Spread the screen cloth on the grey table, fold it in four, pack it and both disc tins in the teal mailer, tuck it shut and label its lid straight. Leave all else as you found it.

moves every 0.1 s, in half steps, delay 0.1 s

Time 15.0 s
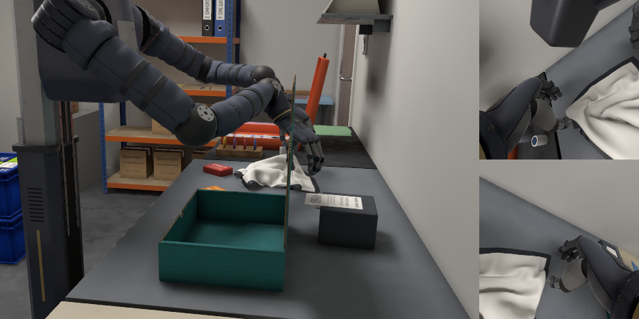C514 R543579553500600500588500453046t515516624i521577625m504578625r488578622l473581610e475540498 L543571603500600500400500506047t515484624i521422625m504423625r488421622l473419610e469522669

R505544517e508486513
R501528508e505494505
R500522500e504496501
R500518498e504496499
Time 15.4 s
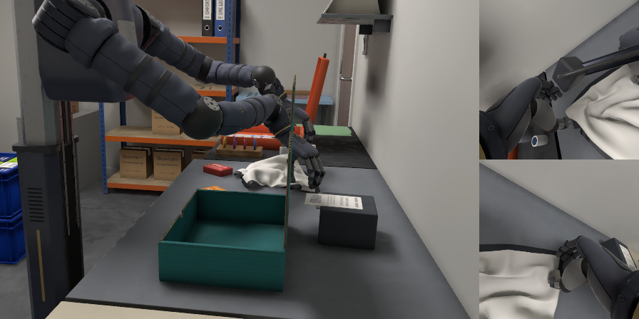C514 R544590557500600500588500453046t515516624i521577625m504578625r488578622l473581610e477537500 L543572603500600500400500506047t515484624i521422625m504423625r488421622l473419610e469522669

R500510498
R500508498
Ri500501500
hold
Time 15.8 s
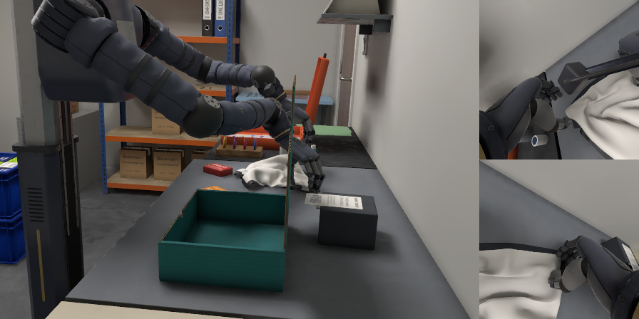C514 R544591557501600500588499453046t515516624i521577625m504577625r488578622l473581610e478537500 L543571603501600500400501506047t515484624i521422625m504423625r488421622l473419610e469522669

Rt500504500i500496500m500497500r500496500l500498500
Rt500505500m500496500r500495500l500497500
Ri500496500r500495500
Rt500504500i500495500m500496500r500495500l500497500
Rt500504500m500496500r500495500l500497500
